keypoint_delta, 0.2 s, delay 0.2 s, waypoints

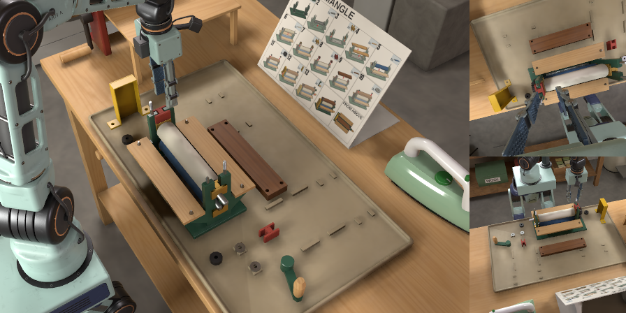R -156 861 954, 0 100 1, 56 0 -83, 42. Base. Camera 1112, 0 75 66, 100 0 0

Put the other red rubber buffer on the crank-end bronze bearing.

R572497433499500500499500500 B500500500
